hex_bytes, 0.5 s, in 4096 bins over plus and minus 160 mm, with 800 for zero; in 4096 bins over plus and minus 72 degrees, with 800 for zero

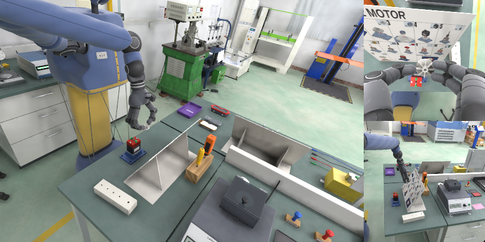R -89 544 710, 23 95 -20, -58 -3 -82, 32, tips 0 -29 159, 15 26 160, -15 25 160. Base. Camera 826, 9 57 82, 99 -15 0

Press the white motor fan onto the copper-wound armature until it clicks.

2C56AEA048236DC802E30800800800800800800800800800800800800
